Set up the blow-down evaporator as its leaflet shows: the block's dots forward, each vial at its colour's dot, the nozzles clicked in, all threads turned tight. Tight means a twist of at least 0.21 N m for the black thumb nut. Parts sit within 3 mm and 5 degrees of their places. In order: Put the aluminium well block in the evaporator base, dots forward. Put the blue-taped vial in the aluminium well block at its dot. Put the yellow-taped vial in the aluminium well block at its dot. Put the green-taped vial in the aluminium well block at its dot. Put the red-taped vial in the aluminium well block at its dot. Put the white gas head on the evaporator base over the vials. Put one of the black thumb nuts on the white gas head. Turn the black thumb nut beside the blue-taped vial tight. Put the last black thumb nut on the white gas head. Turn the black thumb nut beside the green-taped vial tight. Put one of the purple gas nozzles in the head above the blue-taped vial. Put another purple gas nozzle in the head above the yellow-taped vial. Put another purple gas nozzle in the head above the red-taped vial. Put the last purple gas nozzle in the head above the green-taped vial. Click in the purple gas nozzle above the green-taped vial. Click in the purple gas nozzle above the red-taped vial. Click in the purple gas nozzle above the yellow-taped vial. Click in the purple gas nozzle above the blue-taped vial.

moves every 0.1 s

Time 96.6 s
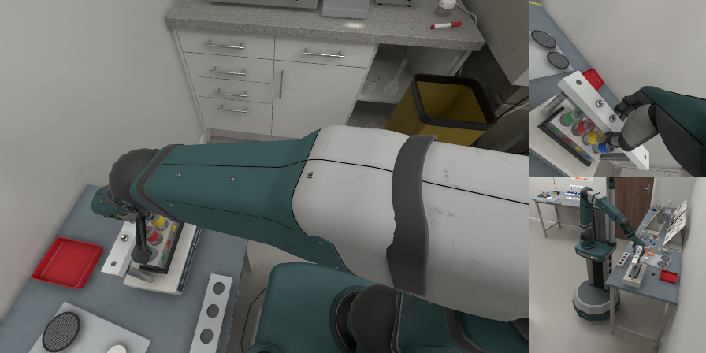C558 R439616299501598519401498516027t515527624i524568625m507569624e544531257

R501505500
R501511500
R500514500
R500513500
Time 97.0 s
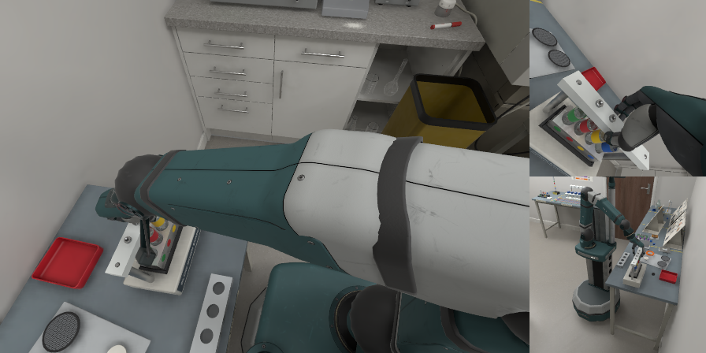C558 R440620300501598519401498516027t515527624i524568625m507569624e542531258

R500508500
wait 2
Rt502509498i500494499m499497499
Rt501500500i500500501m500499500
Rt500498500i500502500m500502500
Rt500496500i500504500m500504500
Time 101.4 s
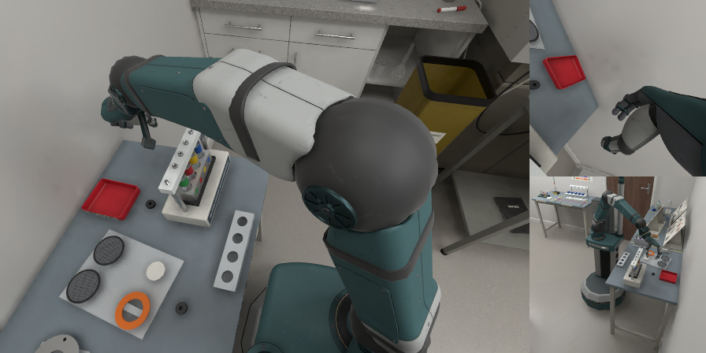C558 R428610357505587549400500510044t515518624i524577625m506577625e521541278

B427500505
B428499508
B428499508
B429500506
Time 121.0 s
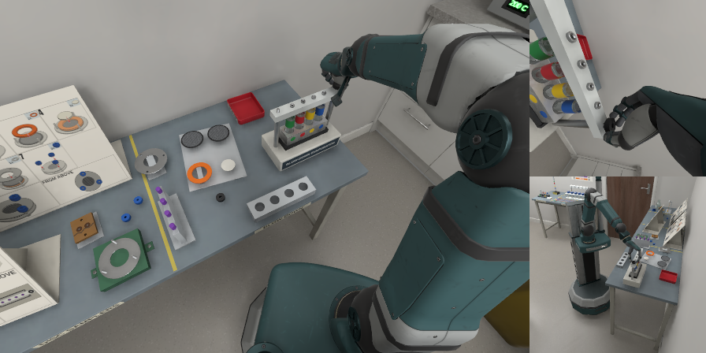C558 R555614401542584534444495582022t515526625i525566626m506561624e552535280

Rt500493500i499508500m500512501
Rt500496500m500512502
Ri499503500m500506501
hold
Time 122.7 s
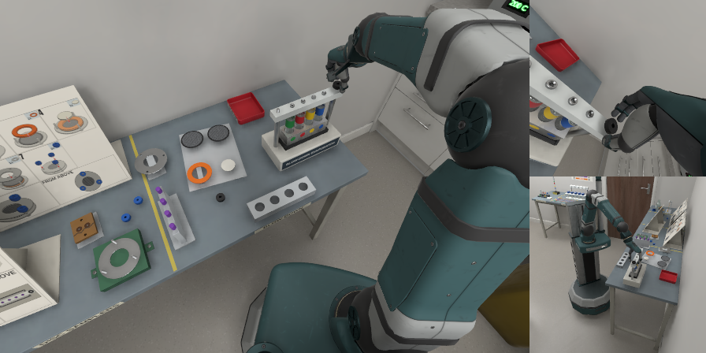C558 R555615401523597510472496596037t515521625i524573626m506573625e553537285

R501500502496508507500
R500500508496509507500
R498500514496508507500
R488500512497503504500
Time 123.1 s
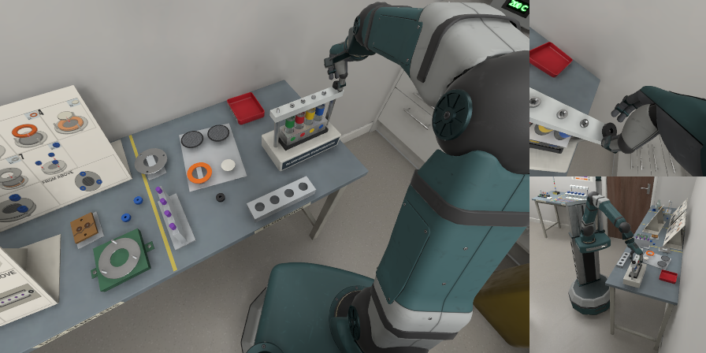C558 R554615405514599502484500599042t514516625i524573626m506573625e553539289

R481500503499499502500
R486500484t502508499
R499500469t502509499
R513499476501502500500t501503500
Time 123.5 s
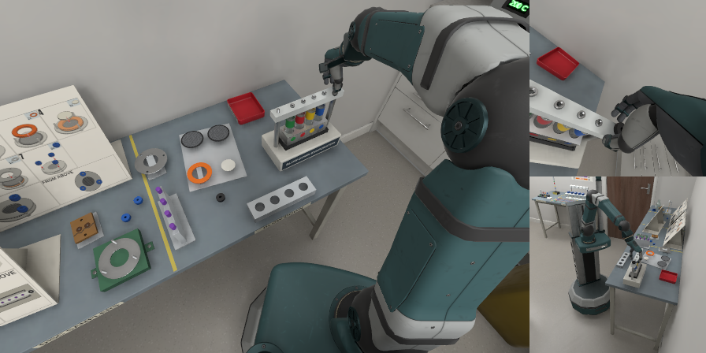C558 R551615397513599503483500599037t515522624i524573626m507576626e553537285

R521499495500504500500t500500501
R527501503499505500500t500499500m499492498
R529501502499505500500t500499500m499490498
R518501516i499494499m499492499
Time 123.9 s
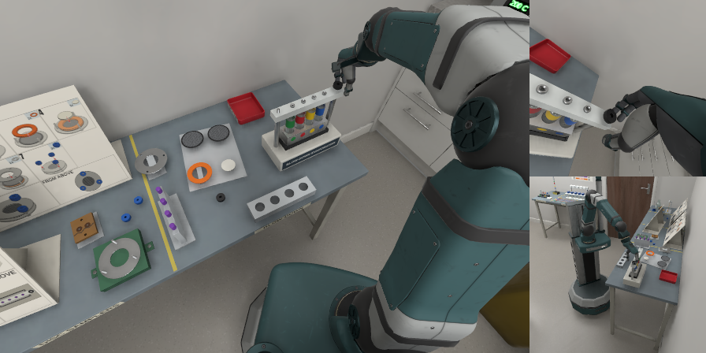C558 R560614399513599501489500599038t515522624i525578626m506572625e554537284

R504501531500500500500i498490498m500498500
R489501524500497500500i499496499m500501500
R480500504500496500500i500499500
R475499496501495500500i501501501
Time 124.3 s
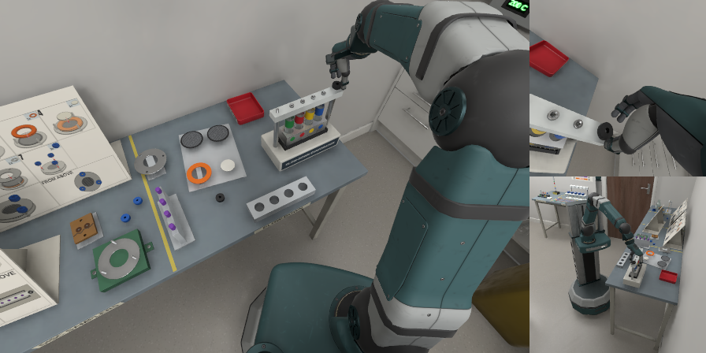C558 R555615405513599501485500599039t509517624i523571625m506571625e554540292

R474499496501495500500m500501500
R483500483t508508500i500501500
R499500469500500500500t506510499
R514499476500503500500t501503500
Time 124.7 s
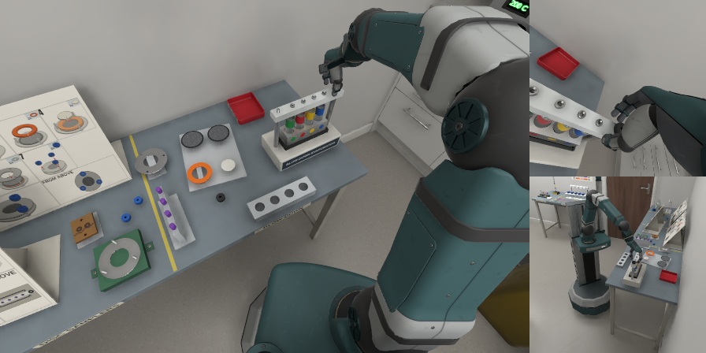C558 R551615397513599503482499598037t517523624i524572625m507576626e553537285

R521500496500505500500t499500500
R527502503499506500500m499492499
R529501502499506500500t499499500m499490499
R519500515499503500500m499492499
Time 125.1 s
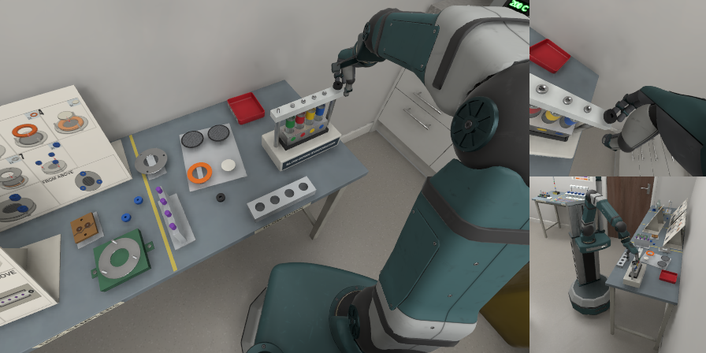C558 R560615399513599502489500599038t516522624i525578626m507572625e554537284

R505501531499500500500i498491499m500498500
R489501524500497500500m500501500
R479500505501496500500i500499500m500502500
R474498495501495500500
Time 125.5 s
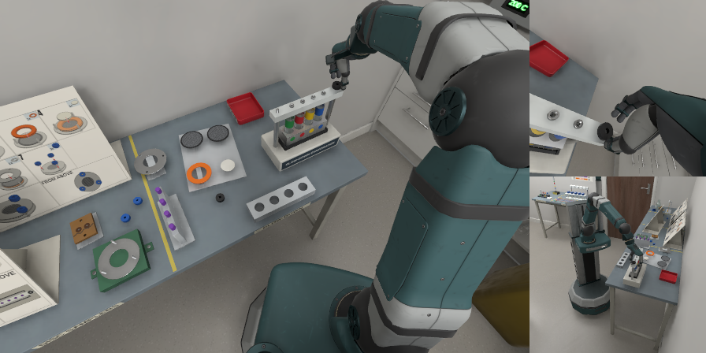C558 R555615405513599502485500599040t509517624i523572625m506572625e554540292

R473500499500495500500t507503500m500501500
R479505501t509508500
R490508499t506510499
R497506497t501504499
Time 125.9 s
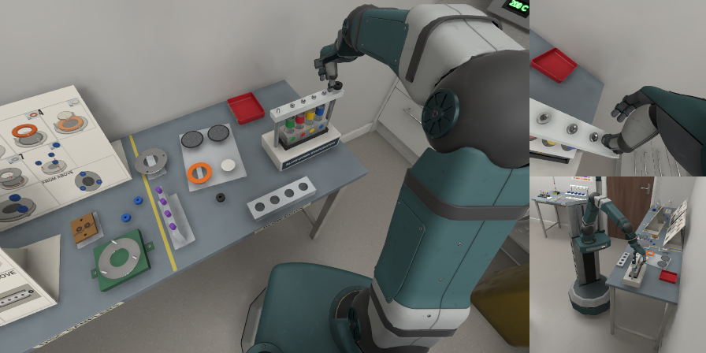C558 R548617405513599502481500598035t516522624i524572625m506572625e552540291

R499504498500500500500t499501500
R499503500
Rt500499501
R501502500
R502499502t501498500
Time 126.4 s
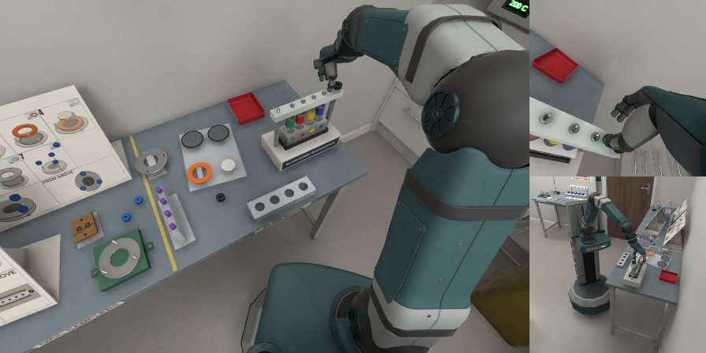C558 R548617405513599502481500598035t515523624i524572625m506572625e552540291

R504495500
R505495483501501500500
R507497467
R514499476500503500500
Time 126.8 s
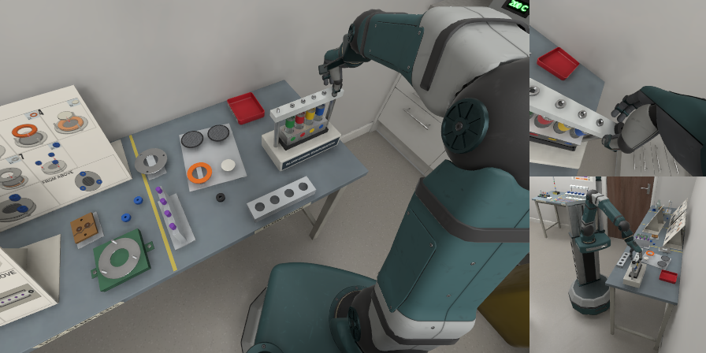C558 R551615397513599503483499598038t516521624i524572625m507576626e553537285

R522500496499504500500
R528502504499505500500t500501500m499493499
R529501502499505500500m498490498
R518501516m499492498
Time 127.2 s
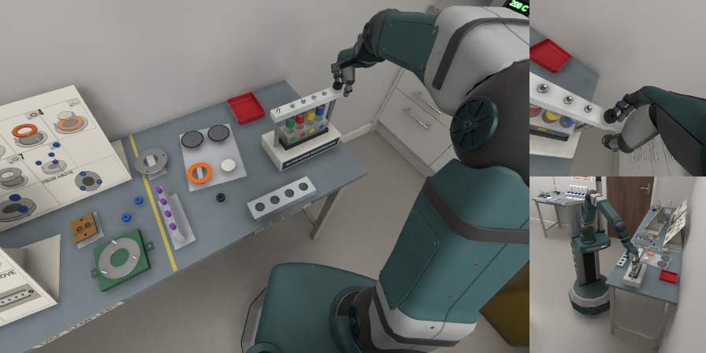C558 R560615399513599501489500599039t516521624i525578626m506572625e554537285

R504501531500500500500i498491499m500498499
R490501524500498500500m500501500
R480500504500496500500i500499500m500502501
R475498496501495500500t501501500i500501500
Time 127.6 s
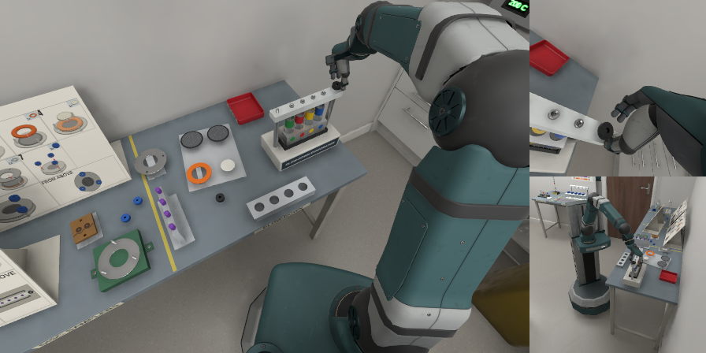C558 R555616405513599502485501599040t509517624i524571625m506572625e554540292

R474499497501496500500t506503500
R483500484t508508500
R498500469t506510499
R514499476500503500500t501503500
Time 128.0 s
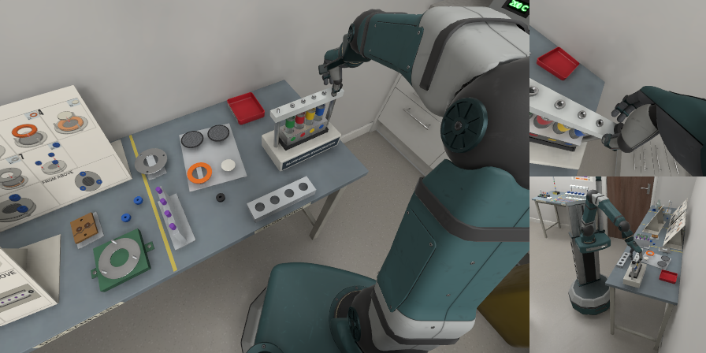C558 R551615397513599503483499598037t517523624i524572625m507576626e553537285

R522500495499504500500t499500500
R528502503499505500500
R528501502499505500500t499499500m499490498
R518501515i499494500m500492498
